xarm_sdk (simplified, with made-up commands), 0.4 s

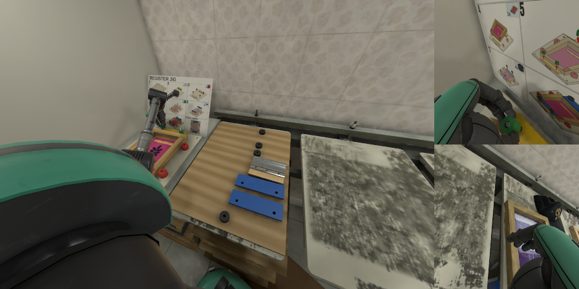R 444 -332 955, 2 -2 -100, 100 -1 2, 96, tips 15 -12 123, 21 106 124, 4 106 125, -13 107 122, -28 104 102. L 393 786 865, 0 0 -100, 0 -100 0, 16, tips 15 -32 124, 24 -62 125, 6 -62 125, -10 -42 56, -22 -42 51. Base. Head 42 35. Camera 111 87 1292, 53 53 -66, 66 -75 -7
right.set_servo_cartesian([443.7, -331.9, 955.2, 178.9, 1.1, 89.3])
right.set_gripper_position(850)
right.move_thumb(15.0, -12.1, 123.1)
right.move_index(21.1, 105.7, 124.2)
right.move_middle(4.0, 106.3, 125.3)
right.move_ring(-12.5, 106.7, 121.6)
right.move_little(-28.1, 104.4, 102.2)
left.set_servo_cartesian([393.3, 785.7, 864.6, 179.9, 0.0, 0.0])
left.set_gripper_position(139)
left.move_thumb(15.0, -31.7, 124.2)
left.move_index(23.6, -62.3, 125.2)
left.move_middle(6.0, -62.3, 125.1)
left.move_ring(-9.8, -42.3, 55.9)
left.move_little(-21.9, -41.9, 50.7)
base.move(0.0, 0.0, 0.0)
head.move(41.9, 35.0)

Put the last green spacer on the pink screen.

right.set_servo_cartesian([443.6, -331.7, 955.3, 178.9, 1.1, 89.3])
right.move_thumb(14.9, -12.0, 123.1)
left.set_servo_cartesian([393.7, 786.3, 853.0, 179.9, -0.1, 0.0])
left.set_gripper_position(11)
left.move_thumb(16.1, -47.5, 119.2)
left.move_index(22.1, -53.6, 122.5)
left.move_middle(5.5, -54.8, 121.7)
left.move_ring(-9.9, -42.4, 55.8)
left.move_little(-21.6, -41.9, 50.6)
base.move(-0.2, -0.1, 0.0)
